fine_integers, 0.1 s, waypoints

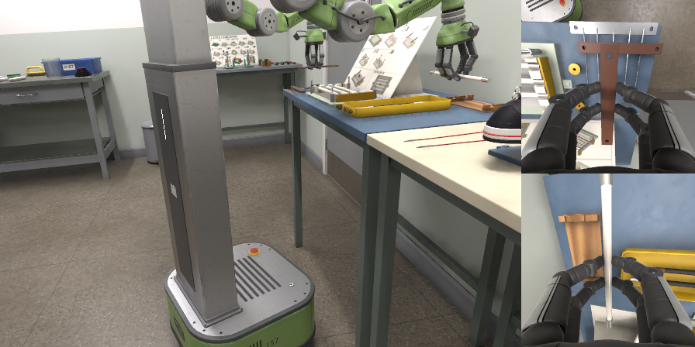R 606 -342 919, 20 -7 -98, -91 35 -21, 5, tips 18 -10 146, 18 11 146, -18 11 147, -18 -11 146. L 594 300 926, 0 0 -100, 36 93 0, 16, tips 18 16 146, 18 -16 146, -18 -16 146, -18 16 146. Base. Camera -446 -997 1055, 46 81 -35, 86 -51 -6
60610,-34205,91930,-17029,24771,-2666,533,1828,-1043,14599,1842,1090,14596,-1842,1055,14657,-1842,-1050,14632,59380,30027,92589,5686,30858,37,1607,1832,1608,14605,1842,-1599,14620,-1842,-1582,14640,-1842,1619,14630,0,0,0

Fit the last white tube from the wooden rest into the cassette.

55998,-31306,91768,-17326,24958,-2170,0,1828,-53,14214,1842,-379,13940,-1842,-605,13952,-1842,596,13938,59414,30028,92590,5462,30921,-43,223,1832,-84,13851,1842,718,13608,-1842,920,13506,-1842,-866,13482,20,-57,-4
